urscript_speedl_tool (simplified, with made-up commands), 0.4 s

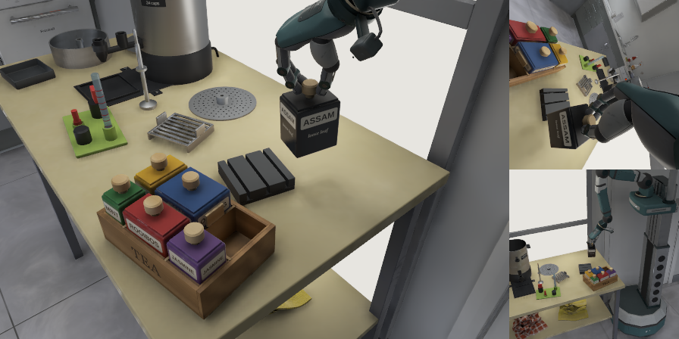R 76 269 539, 17 94 28, -86 0 52, 17, tips 15 29 124, 24 61 125, 7 61 125. Camera 473, 0 62 79, 100 1 0

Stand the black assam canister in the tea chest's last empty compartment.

speedl(in_tool([0.194, 0.025, -0.115, -0.19, 0.00, -0.52]), a=5)
rq_move(250)
set_thumb([0.000, 0.000, 0.000])
set_index([0.000, 0.000, 0.000])
set_middle([0.000, 0.000, 0.000])
